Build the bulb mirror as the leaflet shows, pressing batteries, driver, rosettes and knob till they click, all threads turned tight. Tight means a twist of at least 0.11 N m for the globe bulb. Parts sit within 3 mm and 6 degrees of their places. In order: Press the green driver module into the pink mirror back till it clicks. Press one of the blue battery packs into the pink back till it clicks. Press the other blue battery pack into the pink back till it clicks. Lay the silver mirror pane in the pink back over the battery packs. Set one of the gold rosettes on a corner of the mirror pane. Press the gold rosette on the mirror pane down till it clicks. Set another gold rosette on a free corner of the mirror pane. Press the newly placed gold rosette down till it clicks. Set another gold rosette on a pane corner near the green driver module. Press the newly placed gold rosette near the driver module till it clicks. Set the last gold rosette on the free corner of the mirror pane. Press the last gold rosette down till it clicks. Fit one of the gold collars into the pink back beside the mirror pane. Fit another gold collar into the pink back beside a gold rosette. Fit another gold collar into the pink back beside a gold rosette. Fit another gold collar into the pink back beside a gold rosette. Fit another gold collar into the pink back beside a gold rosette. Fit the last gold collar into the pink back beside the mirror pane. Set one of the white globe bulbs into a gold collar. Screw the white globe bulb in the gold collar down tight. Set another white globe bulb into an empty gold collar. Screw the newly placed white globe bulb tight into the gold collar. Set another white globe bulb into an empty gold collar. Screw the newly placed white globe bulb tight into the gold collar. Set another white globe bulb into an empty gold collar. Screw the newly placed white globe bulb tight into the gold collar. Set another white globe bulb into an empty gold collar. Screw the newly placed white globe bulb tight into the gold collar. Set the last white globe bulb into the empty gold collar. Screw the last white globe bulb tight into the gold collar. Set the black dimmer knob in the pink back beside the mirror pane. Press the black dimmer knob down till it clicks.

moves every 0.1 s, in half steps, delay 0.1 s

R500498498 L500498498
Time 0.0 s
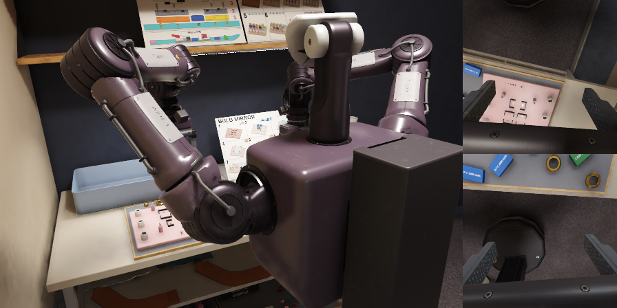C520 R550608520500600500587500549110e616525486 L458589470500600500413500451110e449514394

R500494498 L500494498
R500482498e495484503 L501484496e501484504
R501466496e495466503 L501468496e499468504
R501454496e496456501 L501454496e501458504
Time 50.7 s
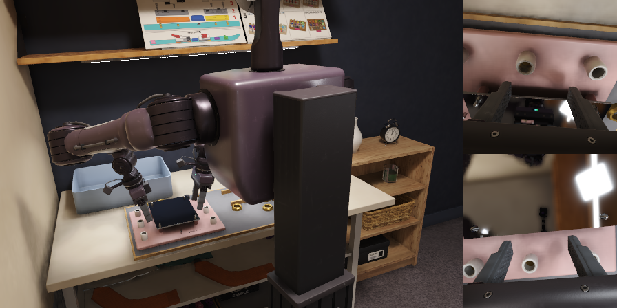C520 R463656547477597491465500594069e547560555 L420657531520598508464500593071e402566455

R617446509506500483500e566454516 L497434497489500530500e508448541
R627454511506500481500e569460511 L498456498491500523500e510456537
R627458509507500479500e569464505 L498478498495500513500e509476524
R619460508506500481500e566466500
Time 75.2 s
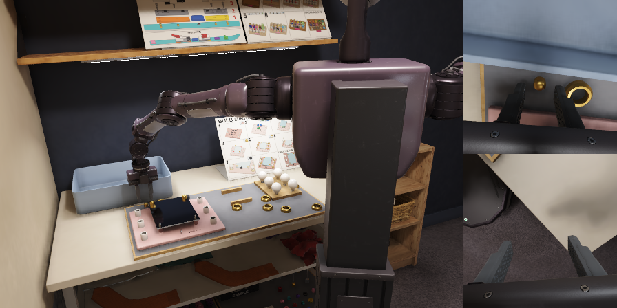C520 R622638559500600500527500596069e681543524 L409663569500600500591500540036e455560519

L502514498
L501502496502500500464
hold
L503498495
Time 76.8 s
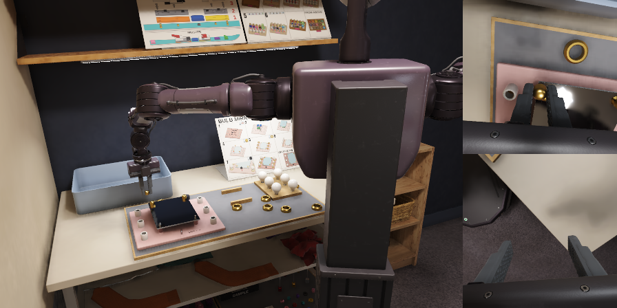C520 R622638559500600500527500596069e681544524 L416649554499600500591501542017e445549492

L553504389500496498500e507488395
L552504391500496498500e514490397
L552504393500496500500e522488407
L543502407e524484419
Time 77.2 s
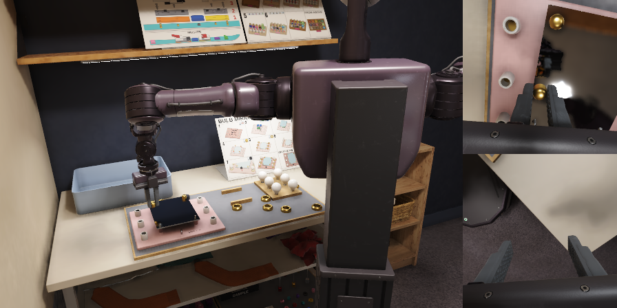C520 R622638559500600500527500596069e681543524 L427650530500600500589500545017e446546466

L531500433500498498500e520492445
L521502462500498498500
hold
L503498497
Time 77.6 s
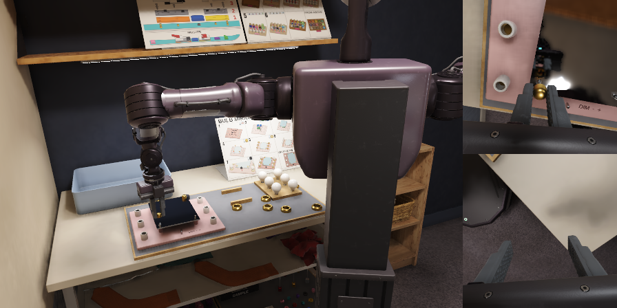C520 R622639559500600500527500596069e681544524 L434650514500600501588500547017e451543453

hold
hold
hold
hold
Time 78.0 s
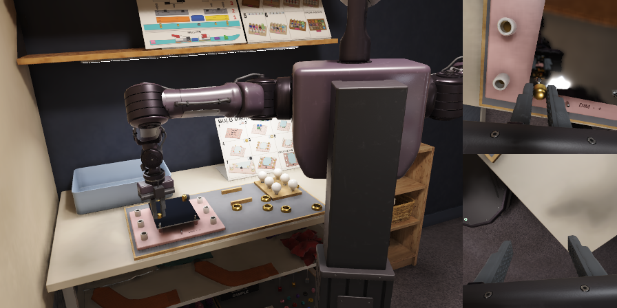C520 R622638559500600500527500596069e681544524 L435650514500600500588500547017e451543452

L498498498
hold
hold
hold
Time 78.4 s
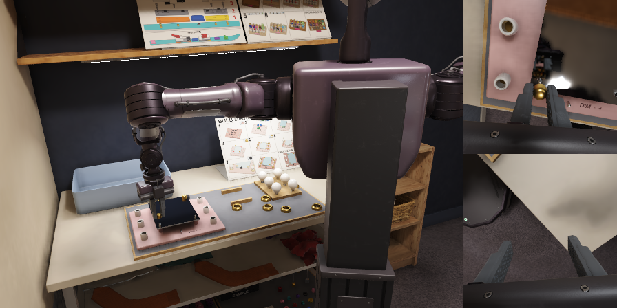C520 R622638559500600500527500596069e681544524 L434650514500600500588500547017e451543452

L502504498500520500500
L502510498500540500500
L500518498500540500500
L500524498500528500500e493502515
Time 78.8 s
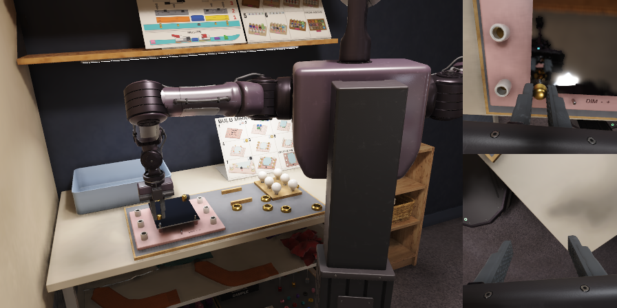C520 R622638559500600500527500596069e681544524 L434652514500600500596500529017e451542454

L500518498502506500500e496508507
L502510498502482500500e499512504
L503504497500458500500e500516500
L502502498500442500500
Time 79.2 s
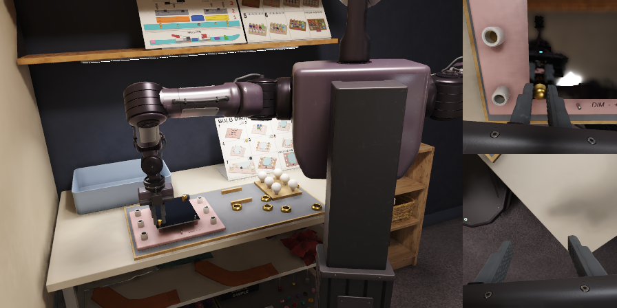C520 R622639559500600500527500596069e681544524 L434656514500600500595500532017e450543455

L500504498500436500500
L500506498500440500500e498520498
L500506498500464500500
L502504498
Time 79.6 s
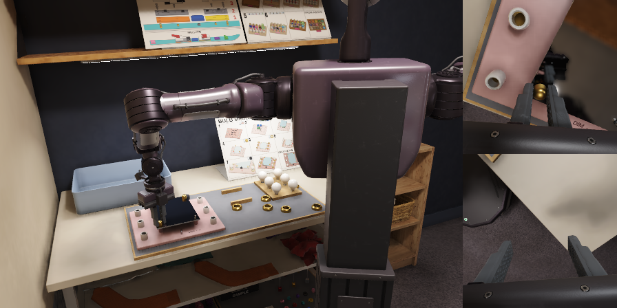C520 R622638559500600500527500596069e681543524 L434657514500600500572500570017e450547454

L502502498500498502500
hold
hold
L500502498500502498510
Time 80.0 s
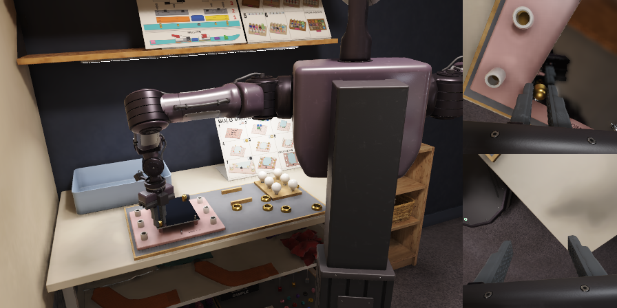C520 R622639559500600500527500596069e681543524 L434658514499600500570500571017e450547454

L500502498500502498508
hold
hold
L502496498
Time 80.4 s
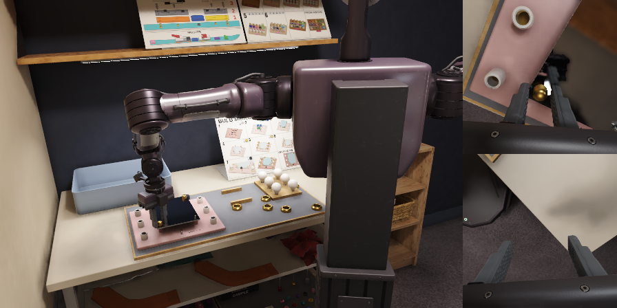C520 R622638559500600500527500596069e681543524 L434658514501600500570500571025e450547455

L504480499
L506468501
L514476509
L520492519
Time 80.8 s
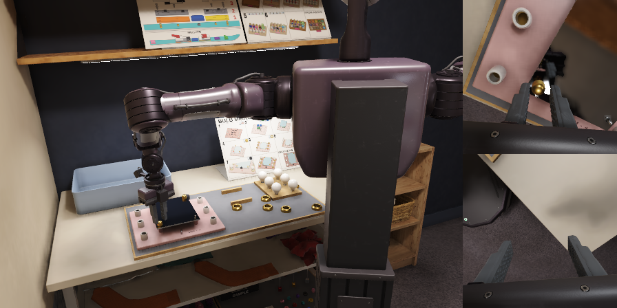C520 R622638559500600500527500596069e681543524 L435654515500600500570500571025e451546453

L515502514
L505508503
L500510498
L501512496
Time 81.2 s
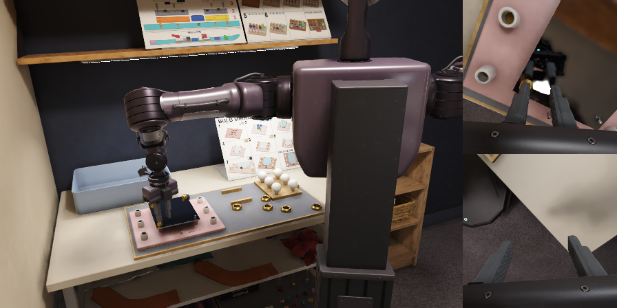C520 R622638559500600500527500596069e681543524 L437655517500600500571500571025e450546455

L501518496
L501524496500500500500
L501528496
L501532496
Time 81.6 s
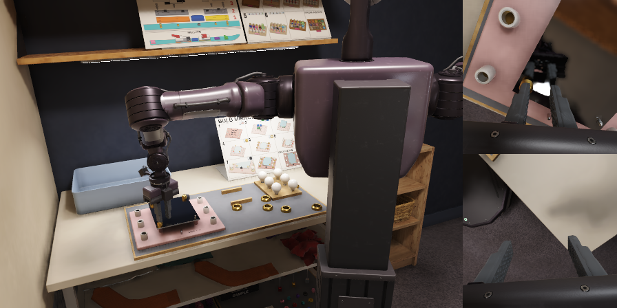C520 R622639559500600500527500596069e681543524 L437655517498600500570501571025e449546456

hold
hold
hold
L501514496e502512492
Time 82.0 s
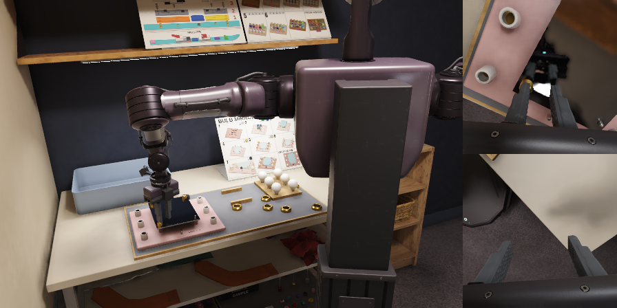C520 R622639559500600500527500596069e681543525 L437655517497600499570503571025e449546457

L501494496
L501474496
L504450499
L523424507502496498500
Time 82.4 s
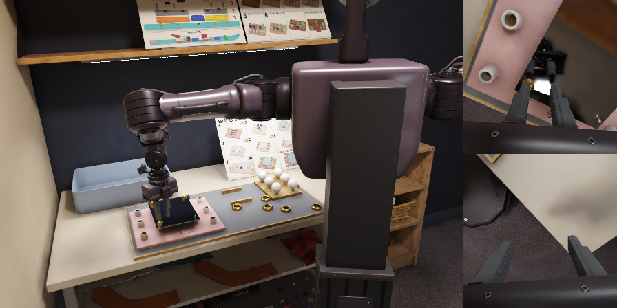C520 R621638560500600500527500596069e681544524 L437652518500600499571501571025e450547455

L544414522502490500500e503472497
L573446542500482500500e488466534
L597484560498476498500
L608500569498474498500
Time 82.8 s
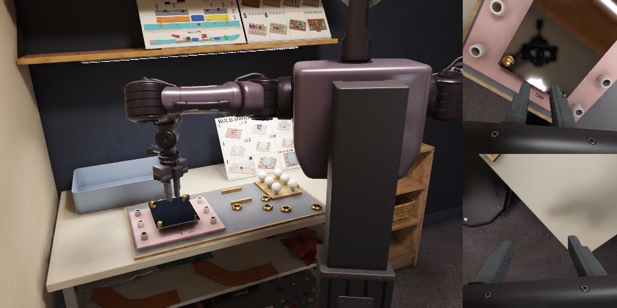C520 R622638559500600500527500596069e681543524 L449638524500600500563500578025e450541455

L608500569500474500500
L610498567500472500500
L611498565500472500500
L609498565502474500500
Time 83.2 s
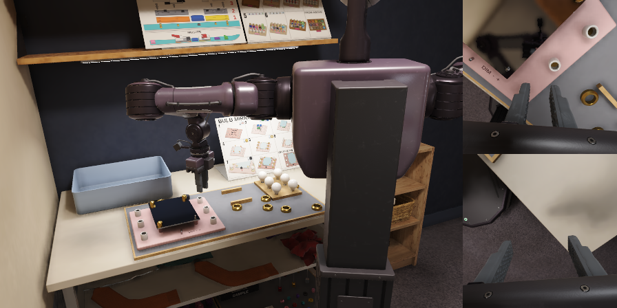C520 R621638559500600500527500596069e681543524 L473638541500600500546500589025e445544474

L609498565502474500503
L608498567500472500500
L608500567500472500500
L608500567500472500500e550514630
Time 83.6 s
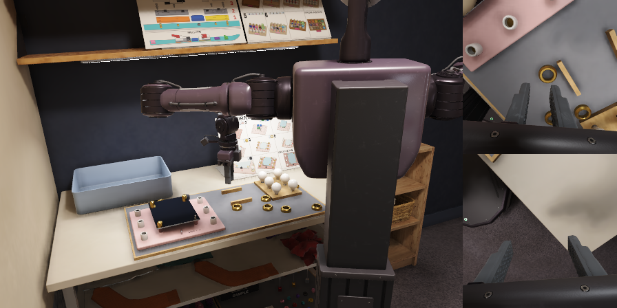C520 R622638559500600500527500596069e681543524 L496638556499600500527500596025e447550501

L611498565500472498500e563500624
L611496565500474498500e574478619
Re498504502 L609498565500474500500e590462614
L606498568502472500500e599466599
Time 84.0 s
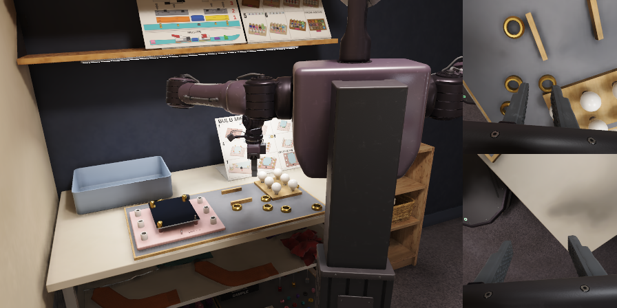C520 R622638559500600500527500596069e681543524 L521638571500600499507501600028e460549529

Re498500502 L608498567502474500500e604472586
L609498565500474500500e616478577
L609498565500474498500e621484563
L607506564502474500500e618500550
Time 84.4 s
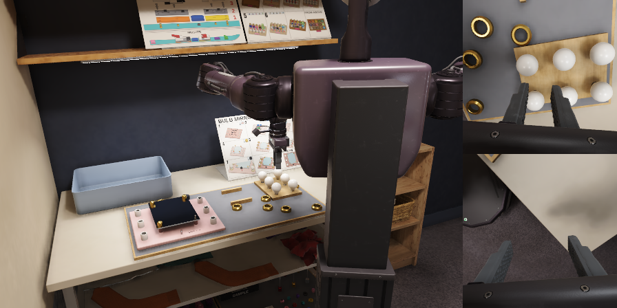C520 R622638559500600500527500596069e681543524 L544638587500600499486501599028e483542549

L601516561502476500500e621520539
L575554543500482498500e597542525
L542590523500490498500e571558511
L514584509
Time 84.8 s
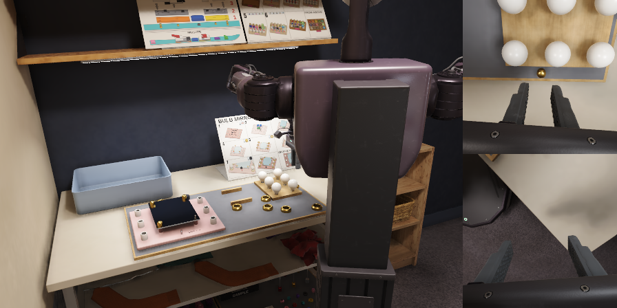C520 R622639559500600500527500596069e681543524 L563647599500600499470501595028e507546557

L500558500502500500500
L495530495
hold
hold
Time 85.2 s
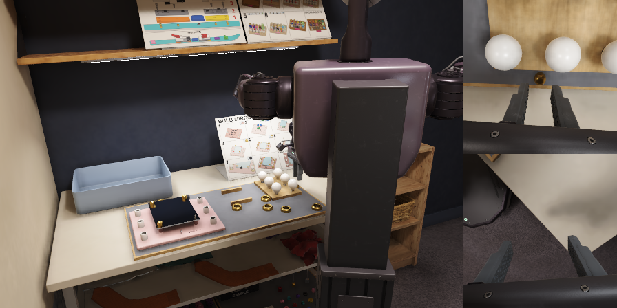C520 R622638559500600500527500596069e681543524 L564658599499600500469500595028e514554558

L498500498
L498502498
L498518498
L498534498
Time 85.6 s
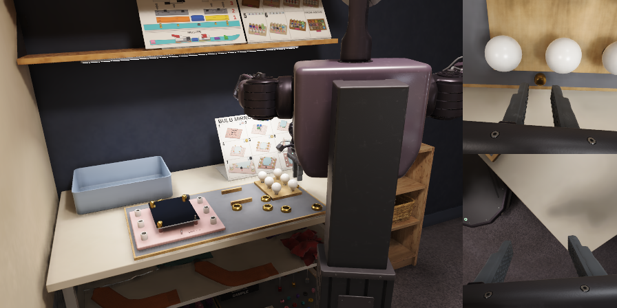C520 R622638559500600500527500596069e681543524 L564659600500600500469500595028e513554558

L498540500
L498538498
L498524498
L498510498500498500472
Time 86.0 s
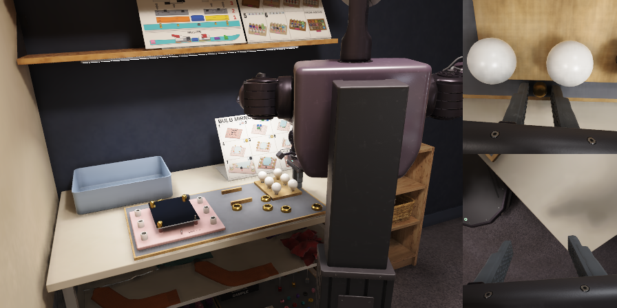C520 R622639559500600500527500596069e681543524 L564667599499600500469500595028e516559557

hold
hold
hold
hold
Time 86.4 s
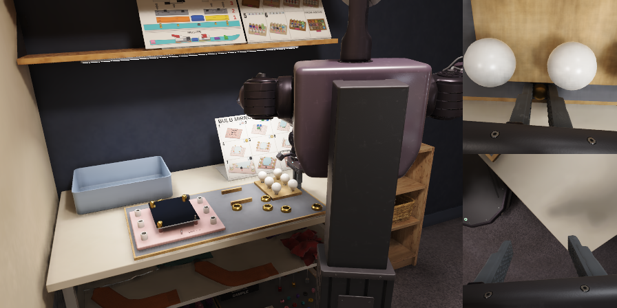C520 R622638559500600500527500596069e681543524 L564668600499600500468500595017e517560557

hold
L498494498
L498476498
L498452498
L498416498
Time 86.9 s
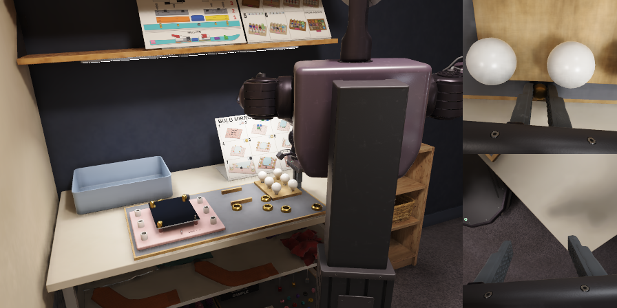C520 R622639559500600500527500596069e681543524 L564666600500600500468500595017e516559557

L493390492e475434503
L474388480
L449406462
L424450443500502500500
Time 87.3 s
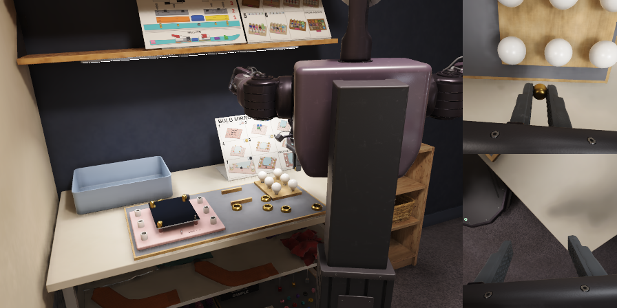C520 R622639559500600500527500596069e681543524 L562645598500600500468500595017e507546557

L403490430
L394510424
L396514424498500500500e399502445
L398514423e405502436
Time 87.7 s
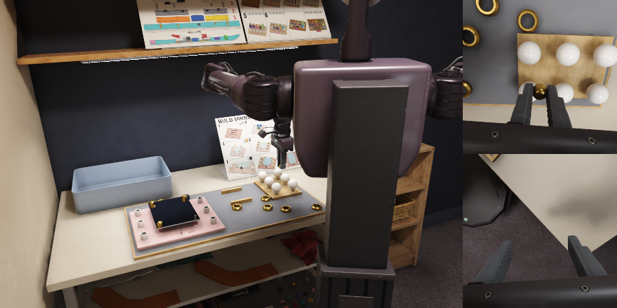C520 R622638559500600500527500596069e681543524 L543639584500600501469499595017e484543549

L400512423e407508427
L398512423e415510418
L398514425500502500500e418510404
L398514425e427516394
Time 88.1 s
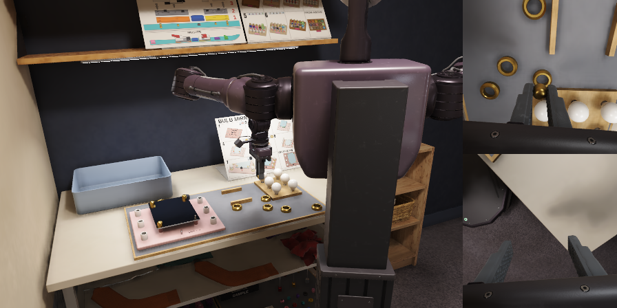C520 R622638559500600500527500596069e681543524 L520642567500600500469500595017e462544531

L398514425
L398512425
L398512423
L400514423500500502500
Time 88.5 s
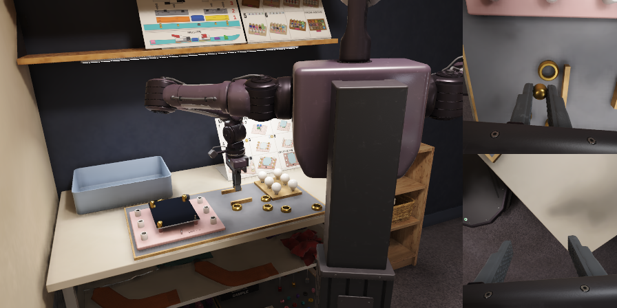C520 R622638559500600500527500596069e681543524 L497646551501600500470500596017e447548504

L398514425
L397512426
L405510428500502502500
L428508443
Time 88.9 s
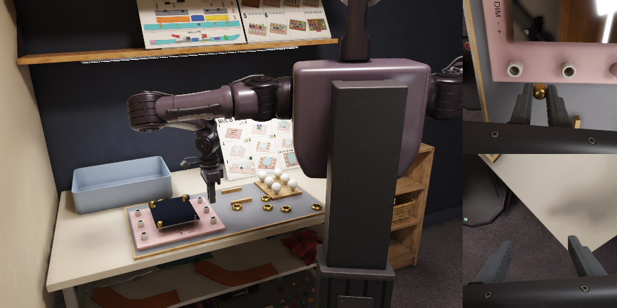C520 R622638559500600500527500596069e681543524 L474649534500600500470500595017e445552472

L453504463
L477502483
hold
hold
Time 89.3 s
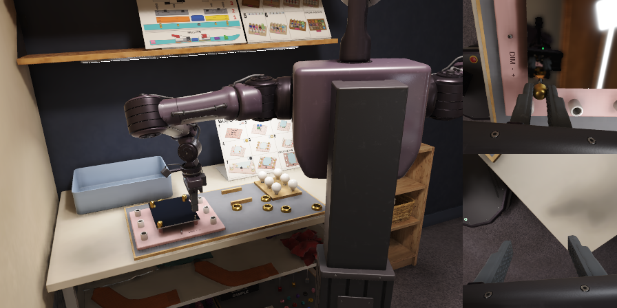C520 R622638559500600500527500596069e681543524 L463650525500600500471500596017e448551459

hold
L503504497500480500500
L504510499500460500500
L504518501500460500500
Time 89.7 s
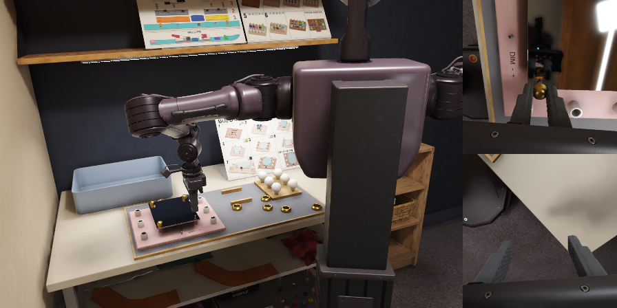C520 R622638559500600500527500596069e681543524 L463651525499600500465500594017e448551460

L502522500500470500500e496510509
L502518498500494500500
L502510498502518500500
L501504496500540500500
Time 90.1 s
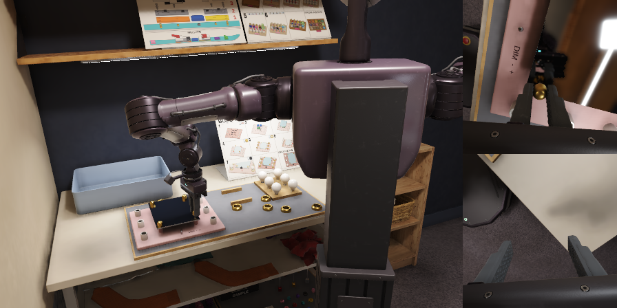C520 R622638559500600500527500596069e681543524 L463656526500600500448500585017e448552462

L501502496500558500500
L502504498500564500500e496494509
L502506498500560500500
L500506498500536500500
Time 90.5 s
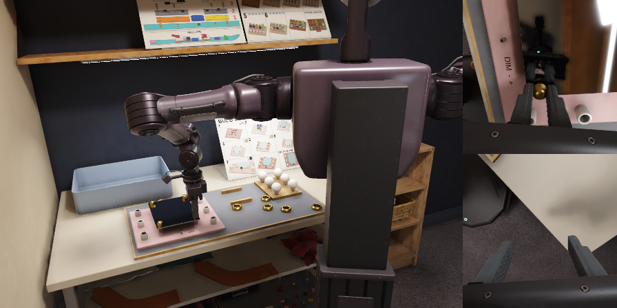C520 R622638559500600500527500596069e681544524 L463657525500600500484500599017e447551463

L500504498500512500500
hold
hold
hold
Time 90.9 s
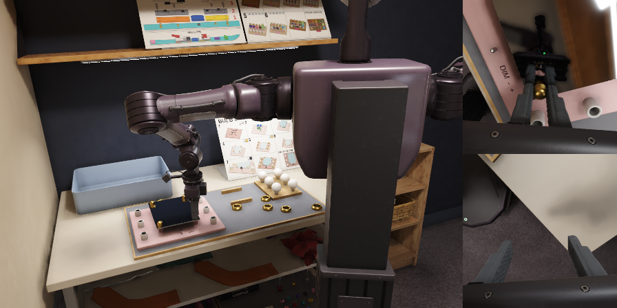C520 R622638559500600500527500596069e681543524 L463658525500600500501500600017e447550464

L502502498500500500510
L502502498500500500508
hold
hold
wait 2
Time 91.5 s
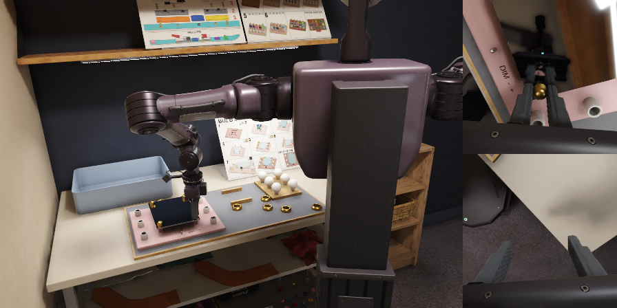C520 R622638559500600500527500596069e681544524 L463658525500600499501501600024e447550465

L501488496
L501472496
L501470486
L500484473
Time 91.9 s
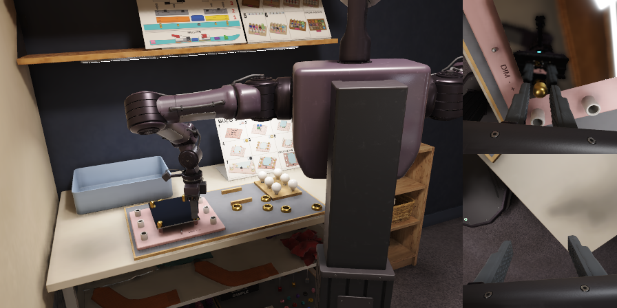C520 R622638559500600500527500596069e681544524 L463656525500600500501500600025e447550463

L500498473e506502473
L501508486
L501512496
L500512498
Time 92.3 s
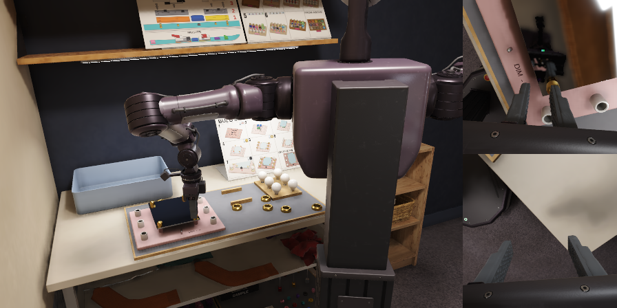C520 R622638559500600500527500596069e681543524 L463655521500600500501500600025e449550458

L500516498
L500522498
L500526498
L500530498
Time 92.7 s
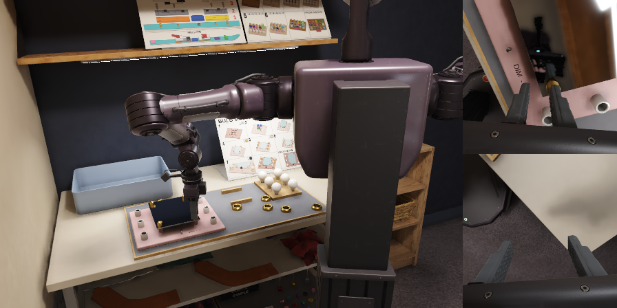C520 R622638559500600500527500596069e681543524 L463655521499600501501499600024e449549458

L498532498
L498532498497500497500
hold
hold
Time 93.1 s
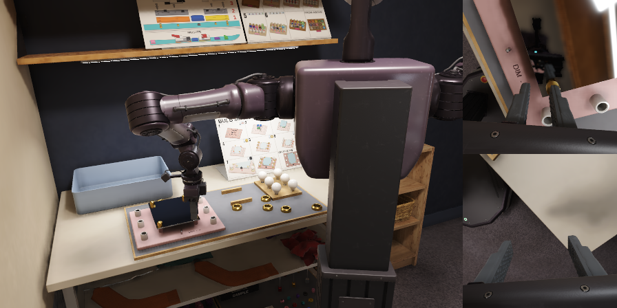C520 R622639559500600500527500596069e681543524 L463655521499600502501498600024e449549458

L498514498
L500496498495500497503
L504480501496502499500
L512470509498510500508e496500507
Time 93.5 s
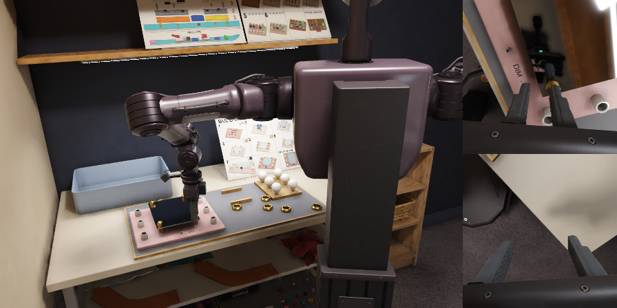C520 R622639559500600500527500596069e681544524 L463655521500600501501499600025e449549457

L539480529498528500500e486508544
L562498552500546502512
L573510569500556502500
L578516574500560500508
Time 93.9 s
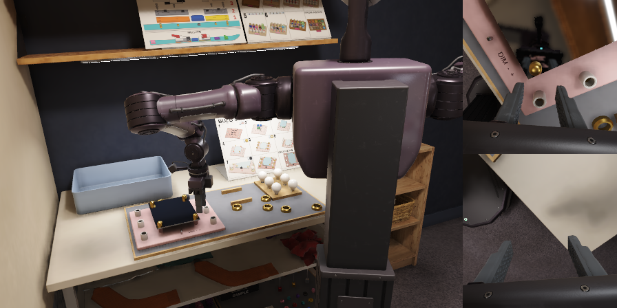C520 R622638559500600500527500596069e681543524 L471651528500600500521500598041e446550467

L580518575500562498500
L578516572500560500507
L575514570500558500500
L570514562500554500500
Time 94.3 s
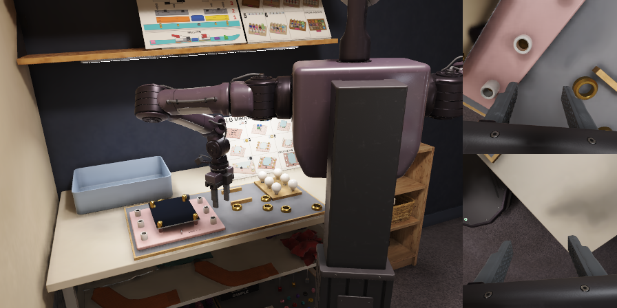C520 R621638560500600500527500596069e681543524 L487656545500600500563500578056e446550496

L553510546500540500500
L533504528502524498500
L514500511502510498500
L502500500500502500503
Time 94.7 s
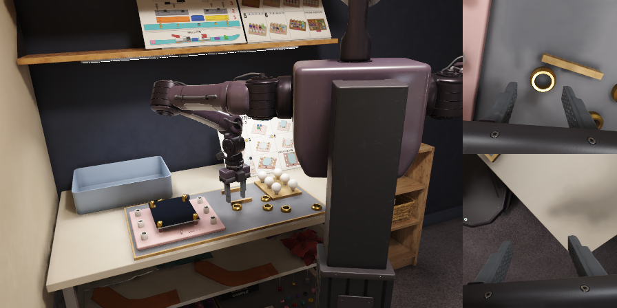C520 R622639560500600500527500596069e681543524 L499658557500600500584500554056e451551514

L500500498500500500500
hold
hold
hold
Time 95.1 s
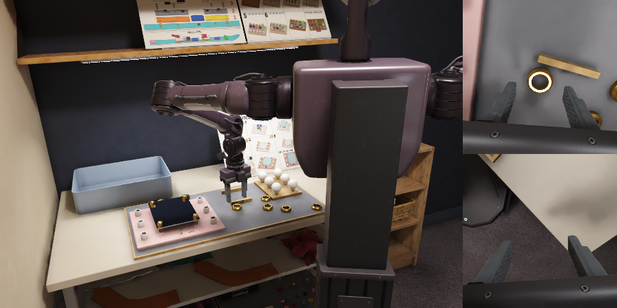C520 R622638559500600500527500596069e681543524 L499658557500600500585500553059e452551515

hold
L501516496
L501532496
L503540497
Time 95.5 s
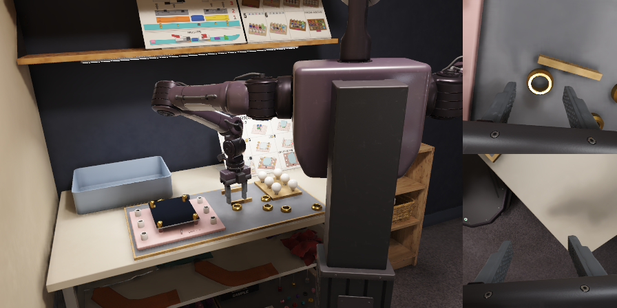C520 R622638559500600500527500596069e681543524 L499661557500600500585500553059e452551515

L502536498
L500524498
L500510498502500500460
L502500498502500500460
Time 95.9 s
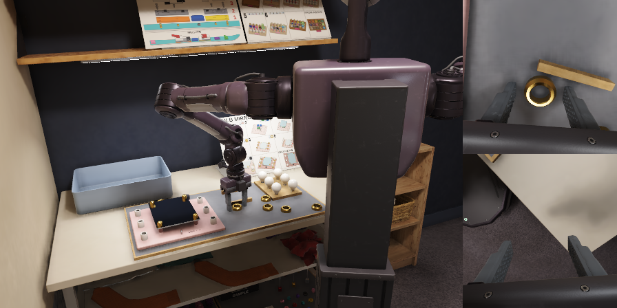C520 R622638559500600500527500596069e681543524 L499668557500600500584500553059e454553518

L501498496500500500460
hold
hold
L502498498500500500460
